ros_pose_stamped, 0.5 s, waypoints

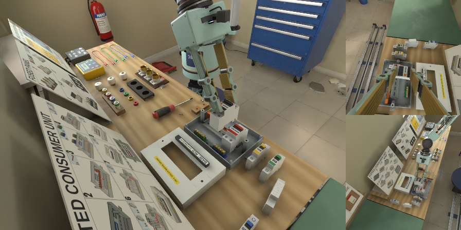R 845 374 190, 25 42 -87, 88 -48 2, 44. Base. Camera 1275 465 534, -63 -39 -67, -44 89 -10
pose: {position: {x: 0.8453, y: 0.3740, z: 0.1898}, orientation: {x: -0.831, y: -0.497, z: -0.220, w: 0.120}}
gripper: {position: 0.0438}
base: {forward: 0.0000, left: 0.0000, turn_left: 0.000}

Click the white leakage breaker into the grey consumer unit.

pose: {position: {x: 0.8215, y: 0.3791, z: 0.1209}, orientation: {x: -0.826, y: -0.509, z: -0.209, w: 0.127}}
gripper: {position: 0.0303}
